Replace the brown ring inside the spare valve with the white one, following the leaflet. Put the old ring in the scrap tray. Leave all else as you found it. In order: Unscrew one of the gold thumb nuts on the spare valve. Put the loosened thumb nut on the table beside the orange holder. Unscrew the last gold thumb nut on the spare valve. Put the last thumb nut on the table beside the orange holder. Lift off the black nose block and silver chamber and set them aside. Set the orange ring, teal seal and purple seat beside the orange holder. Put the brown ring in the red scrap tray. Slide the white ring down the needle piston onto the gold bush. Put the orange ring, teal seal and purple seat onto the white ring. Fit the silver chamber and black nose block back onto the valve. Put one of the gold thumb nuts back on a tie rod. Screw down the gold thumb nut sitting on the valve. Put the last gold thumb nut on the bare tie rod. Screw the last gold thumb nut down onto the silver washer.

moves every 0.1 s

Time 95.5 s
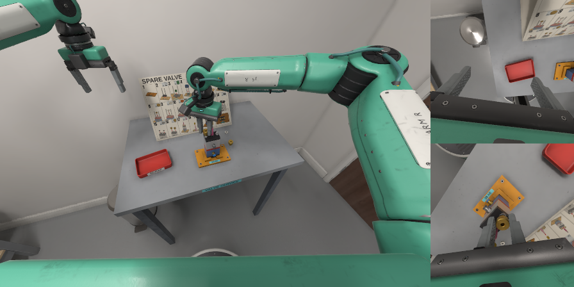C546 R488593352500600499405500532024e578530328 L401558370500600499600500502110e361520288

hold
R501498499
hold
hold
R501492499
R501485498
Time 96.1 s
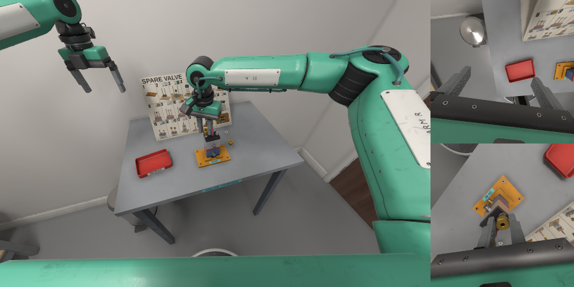C546 R488591352500600499405500530024e578529328 L401558370500600499600500502110e361520288

R498483496500503500500
R495487493500507500500e494490498
R492495491500513500500
R491505489500517500500
R489514487500518501500
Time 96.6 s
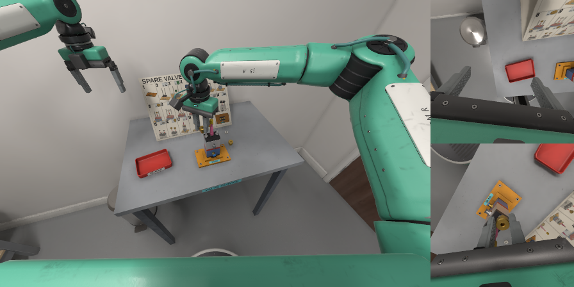C546 R485588349500600499411501546024e576525327 L401558370500600499600500502110e361520288

R487520486500518501500
R485526485500518500500
R484530484500518500500
R485530485500518501500
R487529486500518501500e484508503
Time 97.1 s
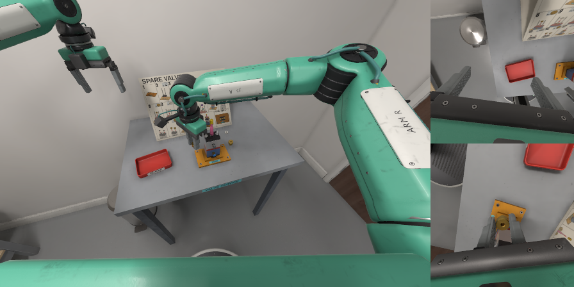C546 R476602341500600499432501573024e568529330 L401559370500600499600500502110e361520288

R490529488500518500500e484508503
R491529489500518500500
R492532490500518500500
R493535492501518500500
R496532495501515501500
